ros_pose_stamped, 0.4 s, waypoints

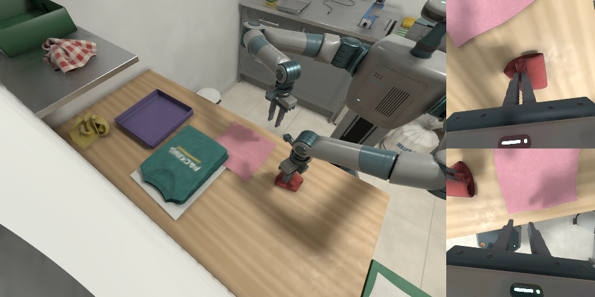R 468 -253 143, 0 0 -100, -10 -99 0, 38. L 589 -34 43, 0 0 -100, -99 11 0, 7. Base. Camera 1041 104 839, -34 -45 -82, -79 62 -1
right_pose: {position: {x: 0.4682, y: -0.2526, z: 0.1425}, orientation: {x: -0.999, y: 0.051, z: -0.001, w: 0.002}}
right_gripper: {position: 0.0375}
left_pose: {position: {x: 0.5893, y: -0.0340, z: 0.0432}, orientation: {x: -0.668, y: 0.744, z: 0.001, w: 0.000}}
left_gripper: {position: 0.0070}
base: {forward: 0.0000, left: 0.0000, turn_left: 0.000}

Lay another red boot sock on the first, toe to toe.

right_pose: {position: {x: 0.4682, y: -0.2525, z: 0.1425}, orientation: {x: -0.999, y: 0.051, z: -0.002, w: 0.001}}
left_pose: {position: {x: 0.5901, y: -0.0341, z: 0.0427}, orientation: {x: -0.668, y: 0.744, z: 0.001, w: 0.000}}
left_gripper: {position: 0.0498}
base: {forward: 0.0001, left: 0.0000, turn_left: 0.000}
